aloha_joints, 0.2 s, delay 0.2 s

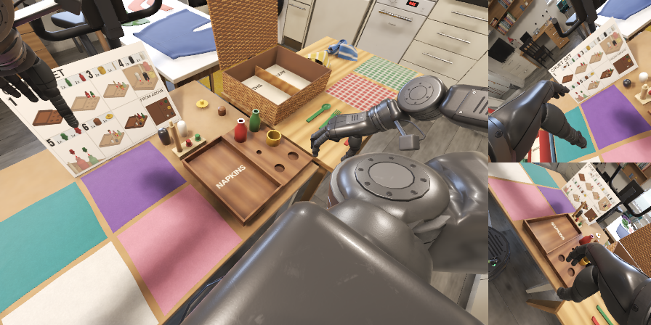R joints 74 144 -95 128 126 -44 -60, 135 -480 177, 0 0 -100, 92 40 0, 57, tips 15 10 125, 24 83 126, 6 82 126, -10 40 66, -21 39 60. L joints 87 1 -57 83 41 -108 61, 530 -53 345, 0 0 -100, -100 0 0, 96, tips 15 12 123, 21 -106 124, 4 -106 125, -13 -107 122, -28 -104 102. Torso joints 288. Base. Head -46 52. Camera 63 -57 610, 40 -44 -80, -72 -70 3
[1.518, 0.022, -0.999, 1.448, 0.722, -1.879, 1.060, 1.00, 0.015, 0.012, 0.123, 0.021, -0.106, 0.124, 0.004, -0.106, 0.125, -0.013, -0.107, 0.122, -0.028, -0.104, 0.102, 1.291, 2.506, -1.657, 2.235, 2.199, -0.764, -1.047, 0.60, 0.015, 0.010, 0.125, 0.024, 0.083, 0.126, 0.006, 0.082, 0.126, -0.010, 0.040, 0.066, -0.021, 0.039, 0.060, 0.288, 0.000, 0.000, 0.000, -0.801, 0.899]

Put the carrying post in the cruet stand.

[1.518, 0.022, -0.999, 1.448, 0.722, -1.879, 1.060, 1.00, 0.015, 0.012, 0.123, 0.021, -0.106, 0.124, 0.004, -0.106, 0.125, -0.013, -0.107, 0.122, -0.028, -0.104, 0.102, 1.104, 2.339, -1.498, 2.328, 2.062, -0.548, -0.683, 0.48, 0.015, 0.016, 0.125, 0.024, 0.078, 0.126, 0.006, 0.077, 0.126, -0.010, 0.040, 0.066, -0.021, 0.039, 0.060, 0.288, 0.000, 0.000, 0.000, -0.801, 0.899]
